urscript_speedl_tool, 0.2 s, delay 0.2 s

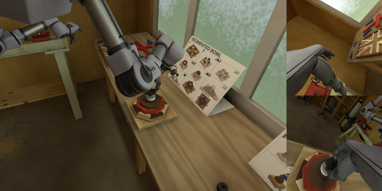R 30 545 691, 0 100 0, -100 0 -1, 38, tips 15 19 124, 23 73 125, 5 72 125, -12 43 56, -28 40 51. L -466 458 1184, -25 77 58, -37 48 -80, 96, tips 15 12 123, 26 -105 124, 5 -106 125, -16 -106 122, -40 -102 103. Base. Camera 1461, 0 64 77, 100 1 0

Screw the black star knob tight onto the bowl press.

speedl(in_tool([-0.006, -0.001, 0.001, 0.00, 0.01, 1.72]), a=5) # right
rq_move(192) # right
set_thumb([0.000, 0.000, 0.000]) # right
set_index([0.000, 0.000, 0.000]) # right
set_middle([0.000, 0.000, 0.000]) # right
set_ring([0.000, 0.000, 0.000]) # right
set_little([0.000, 0.000, 0.000]) # right
speedl(in_tool([0.000, 0.000, 0.000, 0.00, 0.00, 0.00]), a=5) # left
rq_move(0) # left
set_thumb([0.000, 0.000, 0.000]) # left
set_index([0.000, 0.000, 0.000]) # left
set_middle([0.000, 0.000, 0.000]) # left
set_ring([0.000, 0.000, 0.000]) # left
set_little([0.000, 0.000, 0.000]) # left
set_base([0.000, 0.000, 0.00])
